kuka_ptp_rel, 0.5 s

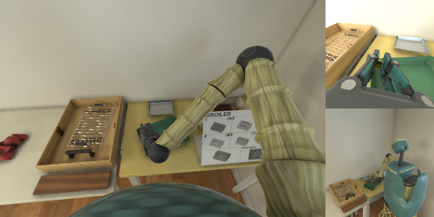R joints 97 19 48 136 4 84 143, 577 66 126, 82 31 -47, 18 -94 -30, 14. Torso joints 775. Base. Head -4 47. Camera 130 -4 763, 68 -5 -73, -7 -100 0

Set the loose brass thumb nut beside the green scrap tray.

PTP_REL {A1 -13.03, A2 -12.02, A3 -0.35, A4 -7.69, A5 -14.11, A6 17.61, A7 -18.56}
GRIP(8.3)
SET_torso({t1 2.2})
